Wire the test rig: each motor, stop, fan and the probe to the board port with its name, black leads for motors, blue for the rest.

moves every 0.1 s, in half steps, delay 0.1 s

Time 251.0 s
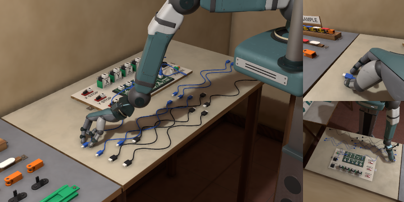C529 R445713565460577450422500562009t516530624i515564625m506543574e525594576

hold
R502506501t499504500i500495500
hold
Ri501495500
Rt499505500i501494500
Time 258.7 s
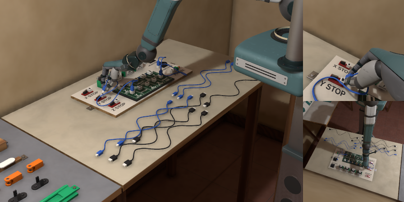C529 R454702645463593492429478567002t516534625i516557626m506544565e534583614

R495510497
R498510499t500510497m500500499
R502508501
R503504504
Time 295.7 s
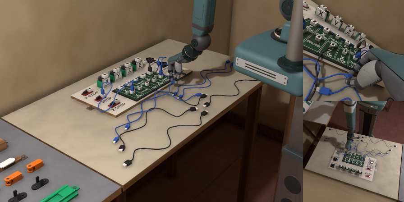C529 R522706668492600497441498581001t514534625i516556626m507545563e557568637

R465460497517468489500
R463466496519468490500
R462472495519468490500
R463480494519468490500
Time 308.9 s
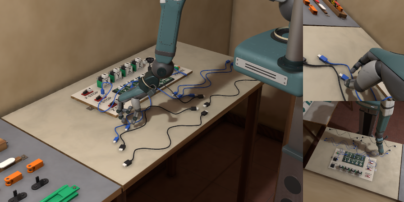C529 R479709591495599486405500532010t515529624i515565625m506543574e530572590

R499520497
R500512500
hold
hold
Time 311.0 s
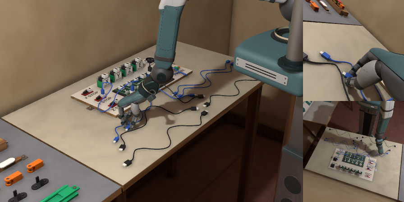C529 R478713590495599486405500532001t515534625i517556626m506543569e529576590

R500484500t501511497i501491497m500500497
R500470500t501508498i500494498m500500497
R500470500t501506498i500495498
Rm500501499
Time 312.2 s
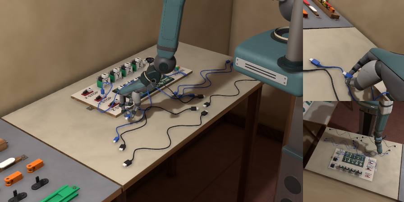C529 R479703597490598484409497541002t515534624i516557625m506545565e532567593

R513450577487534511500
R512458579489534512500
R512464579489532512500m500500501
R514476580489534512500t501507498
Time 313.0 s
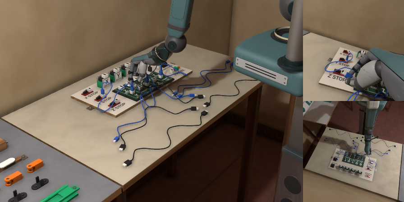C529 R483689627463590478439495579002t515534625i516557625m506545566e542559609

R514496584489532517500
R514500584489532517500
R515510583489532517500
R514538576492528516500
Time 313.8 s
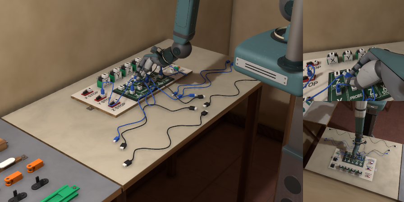C529 R486698656438577485474499597002t515534625i516557625m506545566e544574626

R497532501
R494524499
R494520499
R497518501t500508497i501493498
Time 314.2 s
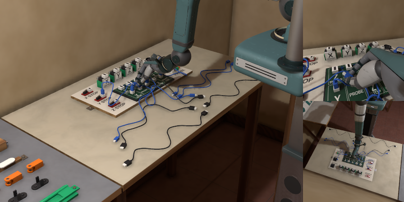C529 R485705657438577485475498597002t516534625i516557625m506545566e542581627

R500516500t499509497i501491498m500500499
R500516500500500500500t499510497i501490497m500500498
R500516500t499511497i502489497m500500497
Rt498513496i502488496
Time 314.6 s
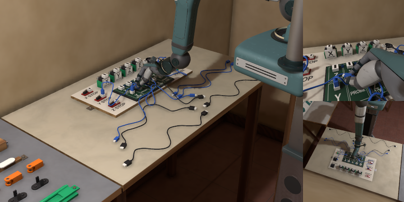C529 R485707657438577485475498597001t518534625i516556626m506545565e542583627

R503508499
R503498499t498514496
R503486499501498498500
R506476497506492492500
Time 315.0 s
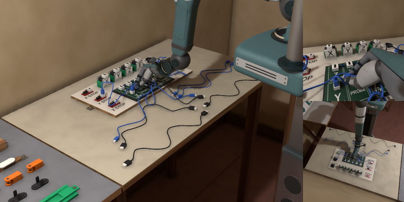C529 R485707657438577485475498597001t518534625i516556626m506545563e542583627

R508470493513484484500t499512496i502489496
R511472492518478480500t499509498i501492498
R507476495520476479500t499507498i501493498m500500501
R506484501522476480500m500500502
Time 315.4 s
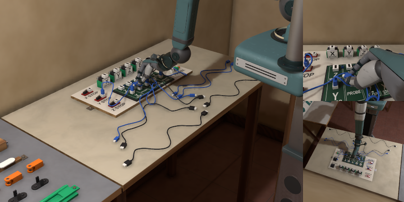C529 R487703656446583486465493594001t516534625i516557626m506545563e543577626

R504490505522476480500t499508498
R503494506522476480500
R503496506523476483500
R503496506523476483500
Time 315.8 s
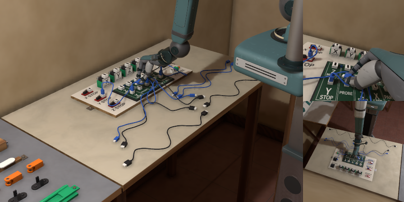C529 R488700657461592492449486585002t516534625i516557626m506545565e544572626

R504498505524476485500t499509497i502491497
R504498505523478487500t498510497i502489497
R506502506520480488500t498511496i502488496m500500499
R504500505513488493500t497512496i502487495m500500498
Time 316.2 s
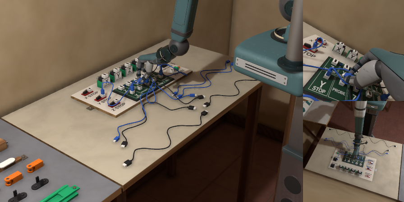C529 R489700658471596502434479572001t519535625i516557626m506545565e545571626

Rt496513496i502485495
hold
hold
Ri503484494
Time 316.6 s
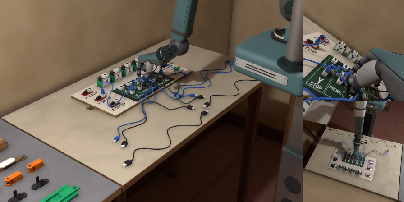C529 R490700659474596506430477567000t521537624i516558627m506545563e545571626

R504506500503496495500t495514495i503483493
R508514502510488490500t495515495i503482493
R508518502512486490500t495515495
R505516503507492495500
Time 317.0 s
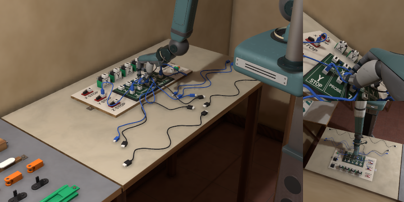C529 R490701659477597508427477564000t523537624i516557626m507545563e545572626

R507512499
R513508493
hold
R499504502
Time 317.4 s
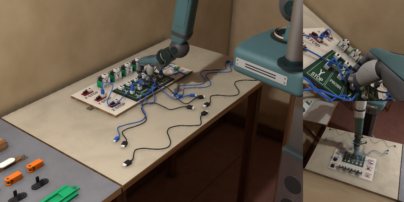C529 R491703659479597511424477561000t526539624i516558626m507545563e544573626

R496506503
R505506496
R506504492
R498504499
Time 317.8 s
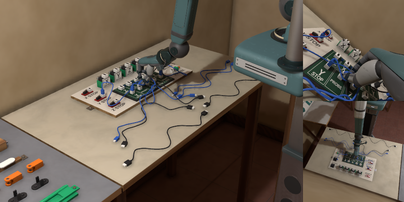C529 R491703659479597511424477561000t526539624i516558626m507545563e544573626

R497506501
R504506493
R507506490
R502506496
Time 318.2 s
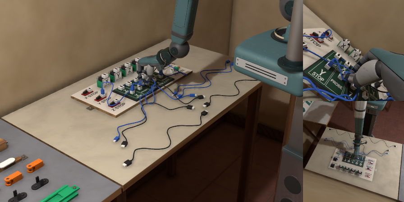C529 R491703659479597511424477560000t526539624i516558626m507545563e544573626

R498504499497498496500
R495504497492498489500
R491502495490498485500
R489500494489498483500
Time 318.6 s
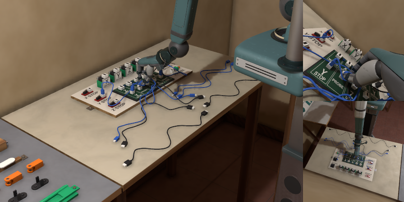C529 R491703658482598509423480560000t525539624i516558626m507545563e544573626

R489500494489498483500
R489500494489498483500
R490502493488502489500t495512496i503484495
R493500492489508499500t496508497i502488496m500501499
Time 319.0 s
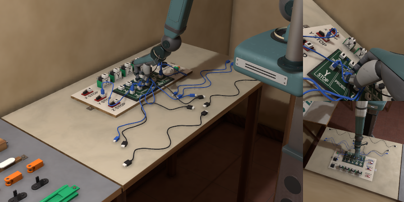C529 R489703657493600501420494560000t520537625i516558626m507545563e544570624

R495502493496504500500t497507498i502490497m500501500
R495504497505490496500m500500501
R496504503508486493500
R500504504503496499500
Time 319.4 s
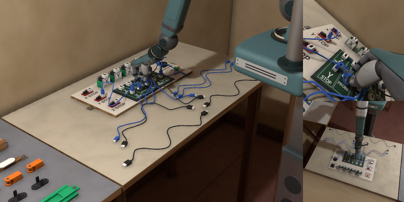C529 R488704655496600498420498560001t517535625i516557626m507545563e543571623

R503504504497504501500
R501502503497504501500
Rt499510497i501490497m500500501
Rt499511496i501488496m500499500
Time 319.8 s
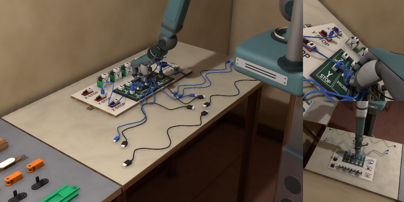C529 R488704656497600498420498560001t517535625i516557626m507545564e543571624

Rt499513496i502487496m500500499
R504496502499506506500t499514496i502485495
R505488503498516517500t500515495i503484494
R509482505499518522500t500514496i503486495
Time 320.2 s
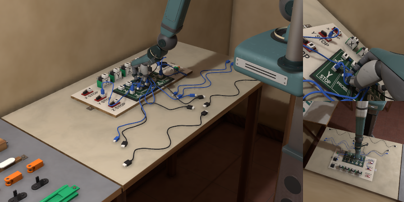C529 R487704656495600498421497561001t517535625i516557626m507545563e543571624

R511480508506512523500t500510497i502490497
R513484509510506519500t499509497i501491497m500500501
R512494511511504517500
R510500507510502512500i501491497m500500502
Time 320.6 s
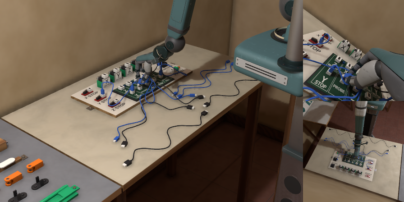C529 R489700657480598502428484567001t517535625i516557627m507545563e545570625

R507502504t499510498i502490497
R504502502t498510497i502488496m500499500
Rt497511497i502487496m500500499
Rt497512496i502485495m500500498
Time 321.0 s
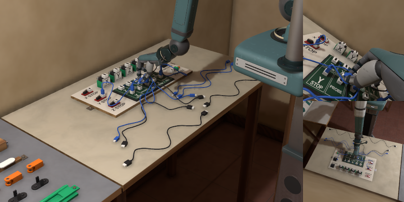C529 R490700659474596506430477567000t519536625i516558627m507545565e545571626

R501496498t497514495i503484494
R500484496
R498470495500498500500
R498456495
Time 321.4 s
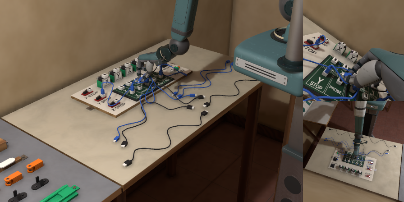C529 R490699659474596506430477567000t519536625i517557626m507545563e545570625

R498444499
R503436504t497513496i501485495
R506446506t496515495i501484494
hold
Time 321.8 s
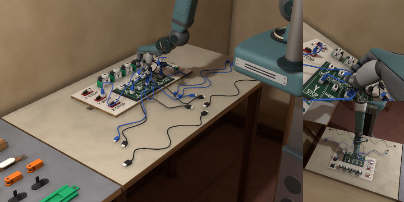C529 R489689658474596506429477567000t523535625i517556626m507545563e548561623

R505482503498500499500t490514495
R504490497t493513496i502487496
Rt496509497i501490497
Rt498508498i502491498m500500501
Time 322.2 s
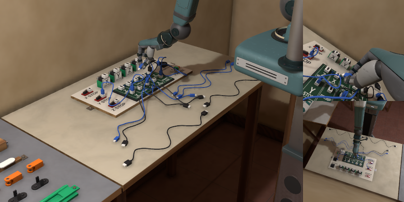C529 R491684659474596506430477567001t518535625i516557626m507545563e550558622

Ri502491497m500500502
hold
Ri501491497m500500502
hold
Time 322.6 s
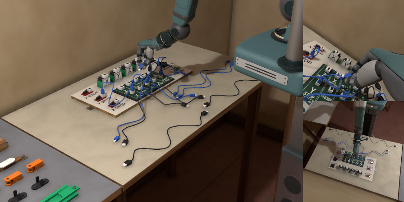C529 R490685659475597506430478567002t516534625i516557627m507545565e550558622

R503502499
R511506497
R520512492
R530520486500502500500
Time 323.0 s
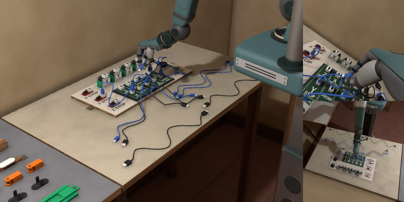C529 R491685658475597506430478567002t516534625i516557626m507545566e550558622

R536526483t501510497
R530536486
R520544492
R507548499
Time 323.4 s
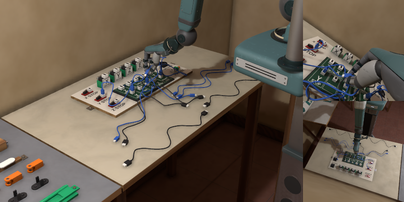C529 R497690655475597506430478568001t517535625i516557627m507545566e549561624

R495546504
R481532515
R468518522
R464506517
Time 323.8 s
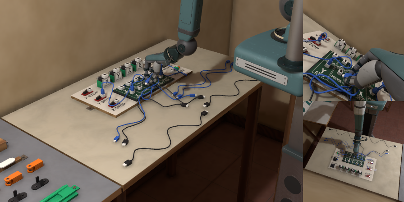C529 R496699656475597506430478568001t517535625i516557627m507545566e546569626

R468502508500498500500
R481500501
Rt499509498
hold
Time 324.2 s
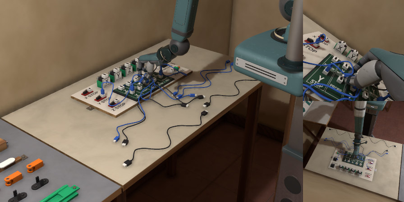C529 R490700659475597506429478567001t517535625i516557627m507545566e545571626

R500500500502500501500
hold
hold
R502504501
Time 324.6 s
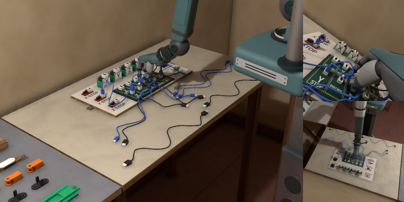C529 R490700659474596506429477567001t516535625i516557627m507545566e545571626

R503510504t500510497i502489497
R502512505500502500500
R500512504m500500499
R505508498
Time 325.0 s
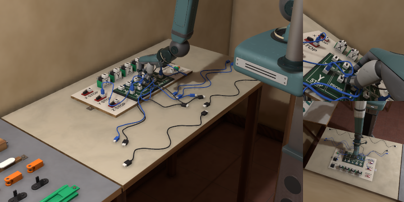C529 R490702659474596506430477567001t516535625i516557627m507545566e544573626

R509506491
R502504496t500512497i502487496
R492502502t500511497i502488496
R496502498t500512496i502486495m500500499
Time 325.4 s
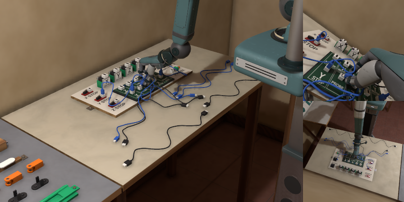C529 R491703659474596506430477567001t516535625i516557627m507545565e544574627

R504502493t501514496i502485495m500500498
R499504497500500500500t501515495i502484494
R492504502t501516495i503482494
R496504498t501517494i503481493
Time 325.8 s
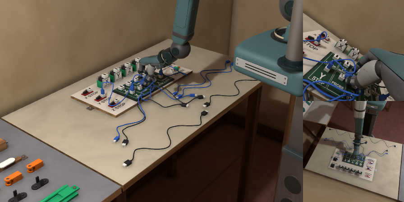C529 R491703659474596506430477567000t515536625i516557627m507545563e544574626

R503504490
R502504492
R497504496499498497500
R492504498495498493500
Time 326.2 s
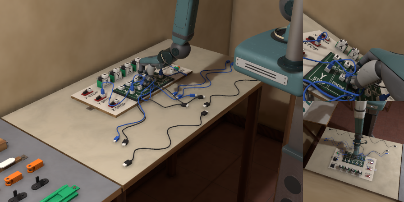C529 R491703658474596506430477567000t514536625i516558627m507545563e544574626

R489502494491498486500
R488502493488498484500
R489502492487498482500
R487504491487498482500
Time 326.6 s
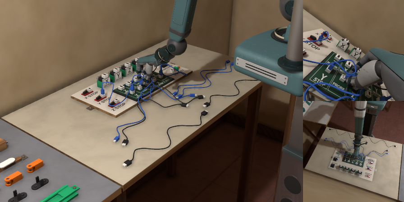C529 R490702658481598501428485568000t513536625i516558627m507545563e544572625

R488506489488500484500
R492508489487508495500
R495508488486516504500
R496510491495506502500
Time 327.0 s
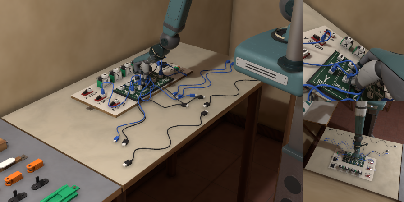C529 R488702657489599493428497569000t511537624i516558627m507545563e544570624

R496512495503492495500
R498512499
R499514502498500499500
hold
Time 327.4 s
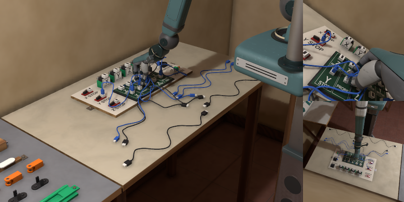C529 R487702656489599493428497569000t511536624i516557627m507545563e544570624

R499514497497504501500
R499512497
hold
R499512497500500500500
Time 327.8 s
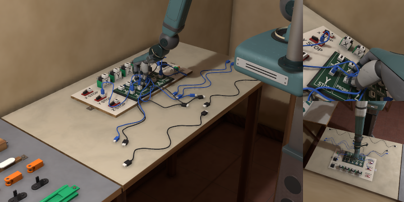C529 R487703657488599492429498571000t511536625i516557627m507545563e544571624

R500508496500506509500
R501504494500512518500
R501506494501514523500
R500506496501512523500
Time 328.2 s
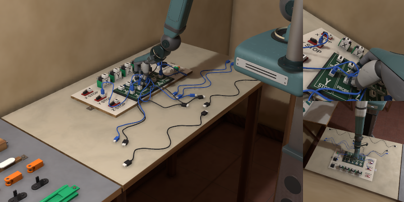C529 R487702656482598492432493573000t511536625i516557627m507545563e544571624

R502506492502504513500
R502506492505494498500
R502506496506488489500
R502506501503490486500
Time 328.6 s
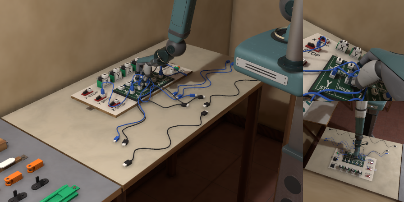C529 R488703656473596495436486575000t511536625i516557627m507545563e543572625

R501506503495498488500
R500506500488506493500
R497508496484512496500
R497508496486510497500
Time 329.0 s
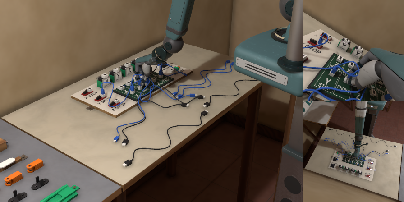C529 R488703656480598493433492574000t512536625i516557627m507545563e544571625

R497508496495498493500
R498508499504488488500
R498508499504492493500
R500510500498502499500
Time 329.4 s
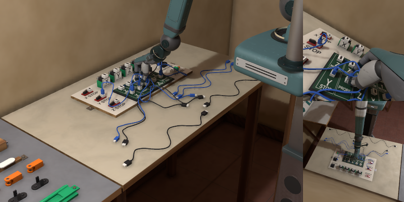C529 R487703656484598490433497574000t511536625i516557627m507545563e544571624

hold
hold
hold
R499510497496504503500t506524491i505475489
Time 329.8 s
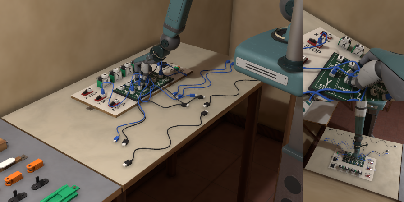C529 R487703656484598489434498575000t512536625i516557627m507545563e544571624

R501510498495508504500t507528488i506471486
R501512498497504501500t507529488i506470486
R501512498501498498500
R501514498497502501500
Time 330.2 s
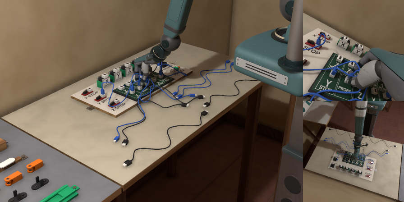C529 R487703656482598488436498577000t511536624i516556626m507545563e544571625

R502516496494510506500
R502518496496506503500
R502520496499498497500
R499518497
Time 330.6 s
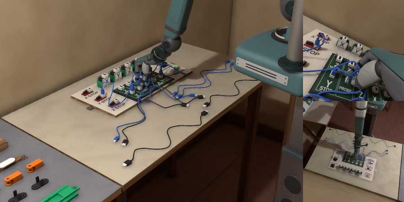C529 R487703656479597488438497579000t511536624i516556626m507545563e544572625

R499516497499498497500
hold
hold
R502516496t509539480i509461477
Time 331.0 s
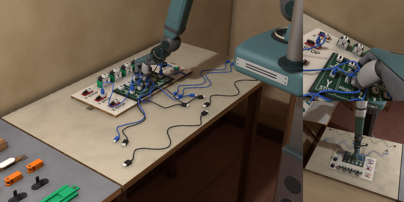C529 R487704656481597488437497577000t511536624i516556626m507545563e544572625

R502518496t510545474i510456470
R501520498502496496500i510455470
R501522498503494495500
R502524496499498497500
